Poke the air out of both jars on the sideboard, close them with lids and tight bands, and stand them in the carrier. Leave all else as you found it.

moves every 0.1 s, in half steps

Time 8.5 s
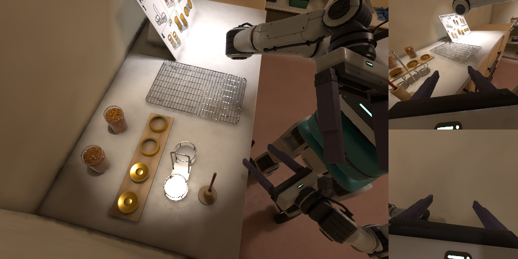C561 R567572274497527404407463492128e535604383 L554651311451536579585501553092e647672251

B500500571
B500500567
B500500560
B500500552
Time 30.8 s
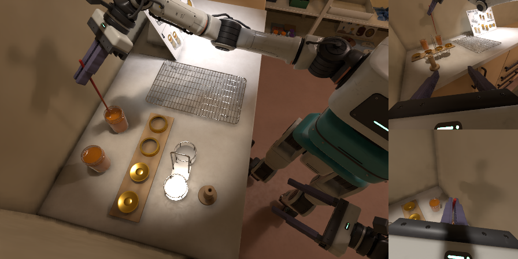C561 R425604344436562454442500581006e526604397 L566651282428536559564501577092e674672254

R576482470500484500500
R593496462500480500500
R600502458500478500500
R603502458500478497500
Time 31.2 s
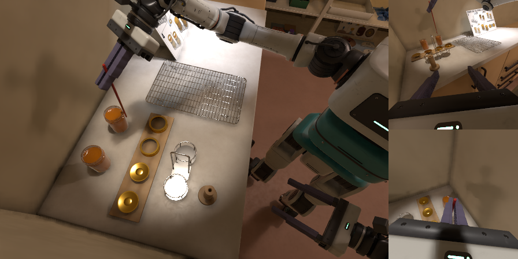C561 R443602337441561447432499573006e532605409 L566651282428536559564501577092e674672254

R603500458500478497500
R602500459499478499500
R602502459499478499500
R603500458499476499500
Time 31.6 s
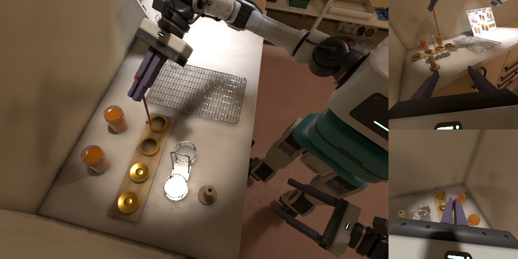C561 R465602328450561439422499562006e539600419 L566651282428536559564501577092e674672254

R603500458499476499500
R602500459500478497500
R597500461500480497500
R589500463499480499500
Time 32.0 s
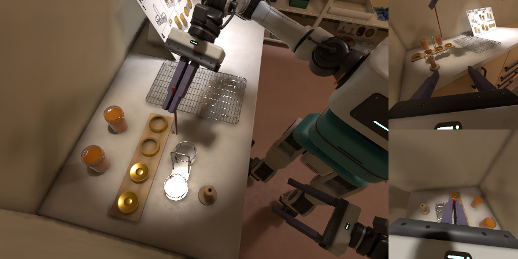C561 R487602320461562432413499550006e545594425 L566651282428536559564501577092e674672254

R566500474499484499500
R540500484
R519500491500496500500
R507500496
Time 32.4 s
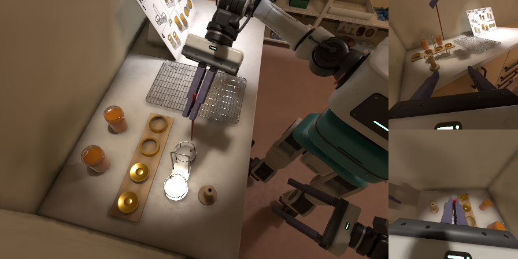C561 R497602316466562429410500543006e546593426 L566651282428536559564501577092e674672254

R503500500500498500500
hold
hold
hold
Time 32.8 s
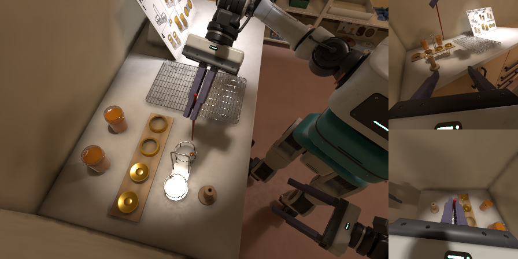C561 R498602316467562429409500542006e547593426 L566651282428536559564501577092e674672254

hold
hold
hold
R503502489
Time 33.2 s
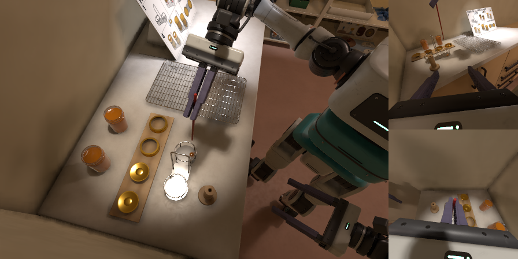C561 R498602316466562429409500542006e547593426 L566651282428536559564501577092e674672254

R508502479
R512504464
R519504447
R522506438
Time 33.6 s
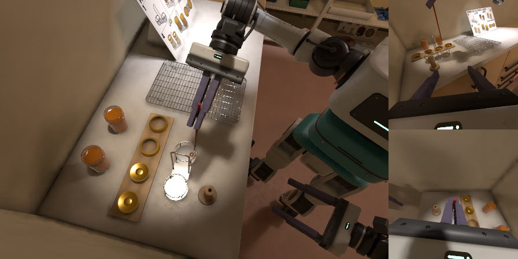C561 R501603308467562429409500542006e538601418 L567651282428536559564501577092e674672254

R522506436
R525506433
R525504433
R525504436
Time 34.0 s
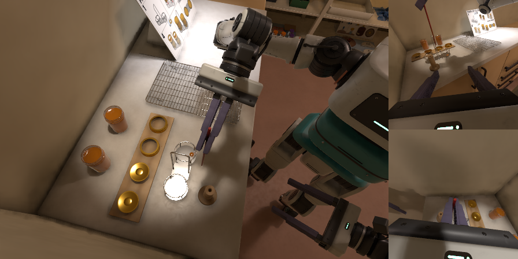C561 R506604294467562429409500542006e528610400 L566651282428536559564501577092e674672254

R525506436
R523508440
R519508447
R512512464
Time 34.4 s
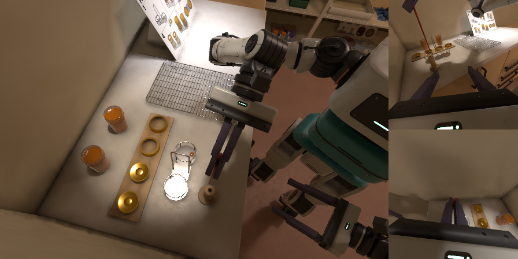C561 R511605281467562429409500542006e524612385 L566651282428536559564501577092e674672254

R506518483
R503520494
R500522500
R500522500
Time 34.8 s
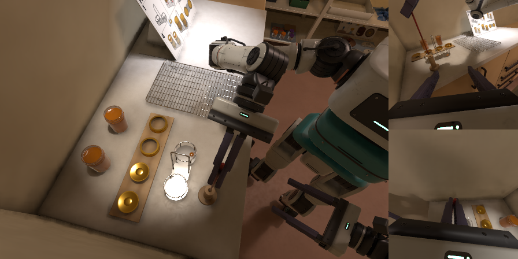C561 R511610278466562429409500542006e524614385 L566651282428536559564501577092e674672254

R501522501
R501522501
R500526500
R500532500
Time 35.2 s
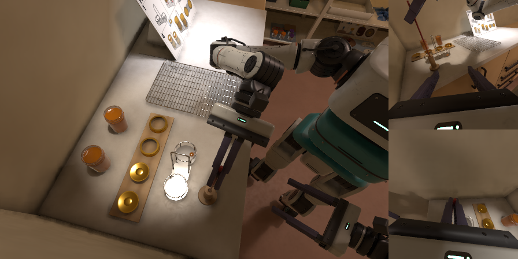C561 R512615278467562429409500542006e525616387 L566651282428536559564501577092e674672254

R500542500
R500548500
R500548500
R500542500
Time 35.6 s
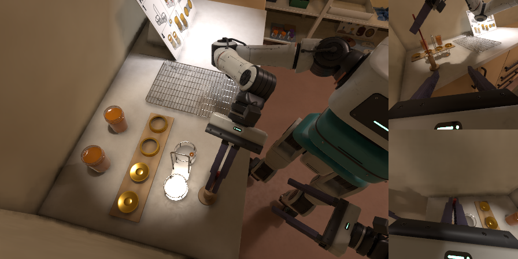C561 R512625278467561429409500542006e527619392 L566651282428536559564501577092e674672254

R500532500
R500520500
R500512500
hold
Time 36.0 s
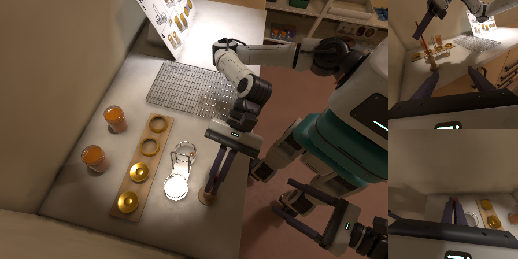C561 R512630278467561429409500542006e528621394 L566651282428536559564501577092e674672254

hold
hold
R499500501500500500539
hold
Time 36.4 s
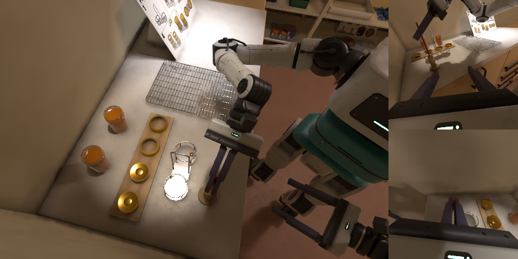C561 R512630278467562429409500542006e528621394 L566651282428536559564501577092e674672254

R500500500
hold
hold
hold
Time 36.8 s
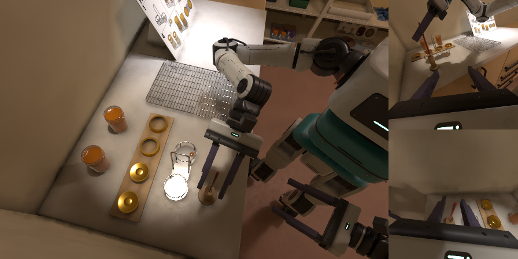C561 R512630278467562429409500542045e528621394 L566651282428536559564501577092e674672254

R501496504 L499492501
R505488511 L497478503
R511474523 L491454505
R517458536 L487426509
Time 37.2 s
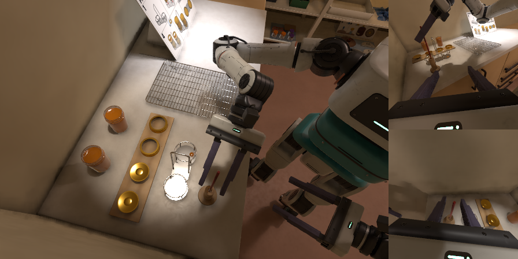C561 R513627281466561429409500542045e528619396 L566646282428536559564501577092e670670252

R516452546501502499500e507460537 L484406512e426468474
R508454553501504499500e511460541 L483398514e417458473
R493462554502508496540e514468541 L477404516e417452476
R474476552503510494540 L471420525e423452485
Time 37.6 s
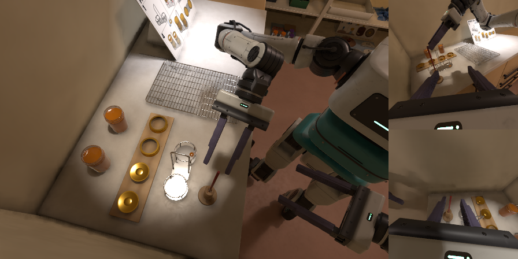C561 R514617292465562430411501545045e530611405 L561625285428537559564501577092e653662246

R452490551504516493540 L458444534e429460501
R433504549506520492540 L445470546500498500500e439470516
R421514550507524490539 L440500553501498499500e458486528
R412520552507526490500 L443530551e480504535
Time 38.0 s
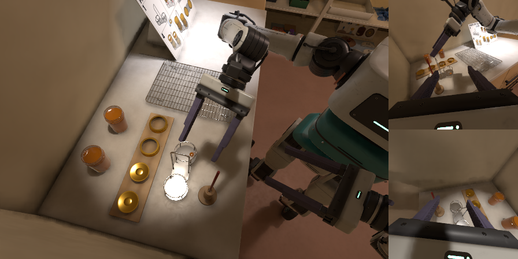C561 R501617303459567438418504558085e533607410 L550618295428537559563500577092e640655248

R412524555507528490500 L452558540500498500500e503522535
R415528558509530492500 L465582527e526536533
R417530561509532492500 L477596519e540544531
R422532563509532489500 L483604514e547544527
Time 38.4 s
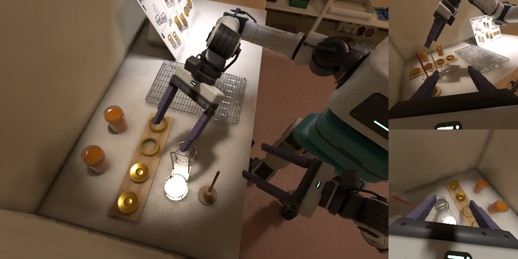C561 R482623315453574452433506574105e534607412 L542634302428538558563500578092e644661255

R424536566509532489500 L486608511e547538527
R424536568509532489500 L488608511e546532526
R424536568509532489500 L491598508e539526521
R423534567509532489500 L496582504
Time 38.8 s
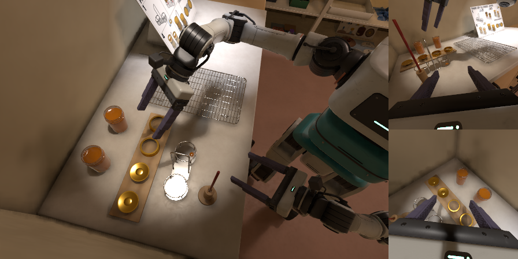C561 R465631330451581469453506588105e533608410 L539656304428537558563500578092e653668261

R423532564509532492500 L499554501
R422528563509532492500 L500524500
R422528560509530492500
R425528557509528492500
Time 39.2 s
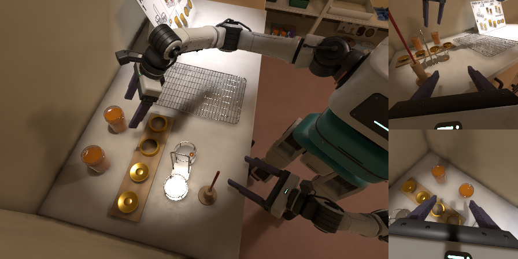C561 R448638344452586485475503597105e529611402 L539664304428537558563500578092e656670262

R438520545507524493500
R459512530504516496500
R478504515503508500500
R490500507501504501500
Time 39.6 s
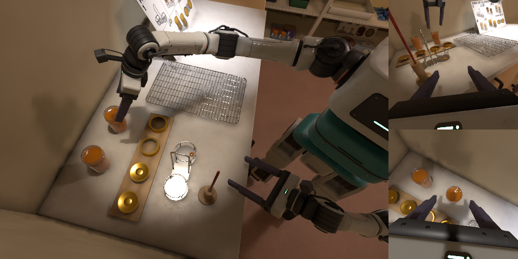C561 R438641351455589494488500599105e526611394 L539664304428537558563500578092e656670262

R496500501
R497500500
hold
hold
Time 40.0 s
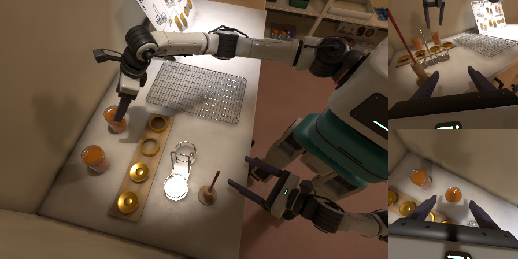C561 R438641351454589495488500599105e526611393 L539663304428537558563500578092e656670262

R493512498
R486528500
R476546498
R469560496
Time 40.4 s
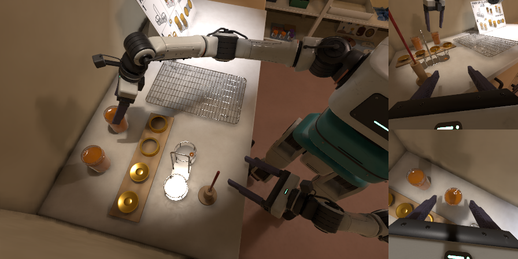C561 R435647351454589495489500599105e525612392 L539663304428537558563500578092e656670262

R466564493
R469560496
R475548496
R482536498
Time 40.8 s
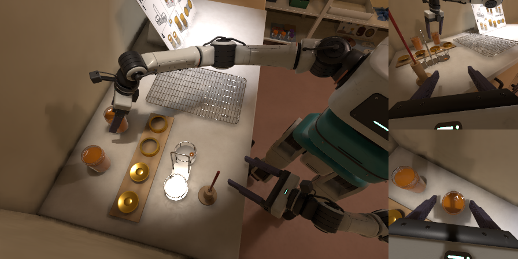C561 R428660350455589495488500599105e525616386 L539663304428537558563500578092e656670262

R487522498
R493514498
R497506500
hold
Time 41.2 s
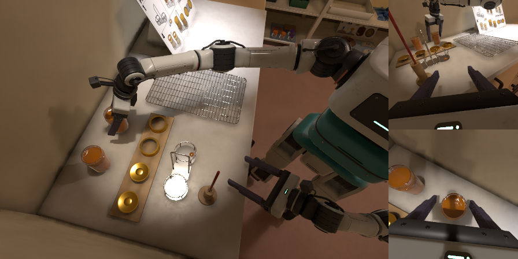C561 R426663350454589495488500599105e524616385 L539663304428537558563500578092e656670262

hold
R500498500500500500460
R500500500500500500460
R500500500500500500460
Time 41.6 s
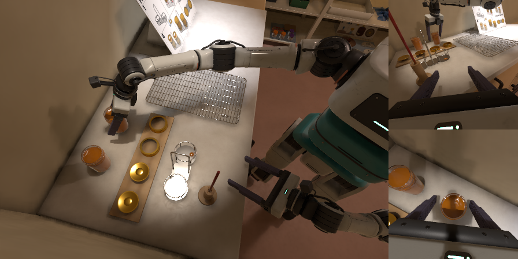C561 R426663350454589495488500599105e524616385 L539663304428537558563500578092e656670262

hold
hold
R500500500500500500460
R499500499500500500460
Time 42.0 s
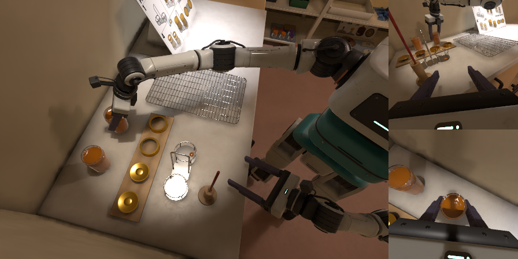C561 R426663350454589495488500599067e524616385 L539663304428537558563500578092e656670262

R499500499500500500490
R499494499500500500490
R500482500500500500490
R501458499
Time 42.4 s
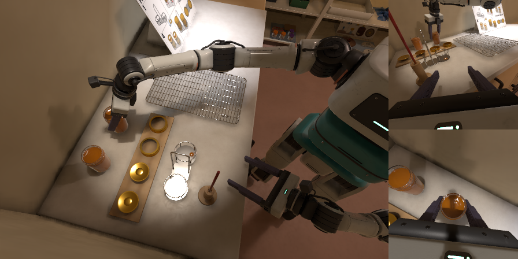C561 R426662350455589495488500599067e524616384 L539664304428538558563500578092e656670262

R507434499500498500500
R519422494500494500500
R534424487500486500500
R552434476500478500500
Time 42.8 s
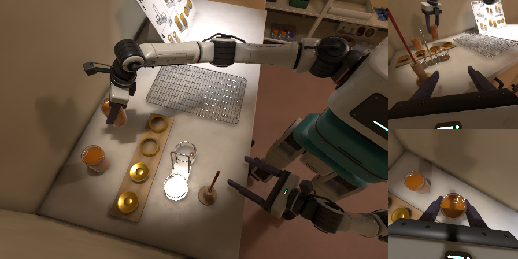C561 R430648348455589492483500599067e524611386 L539664304428537558563500578092e656670262

R569446471500472500500
R580458466500466500500
R585468464500464500500
R586476463499464499500
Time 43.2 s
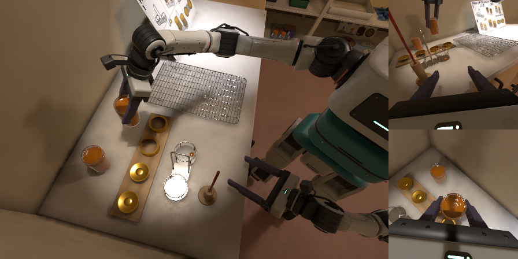C561 R446638341457589482461499592067e527611397 L539663304428537558563500578092e656670262

R588486462500462497500
R589494460500462497500
R589498460499462499500
R589500460499462499500
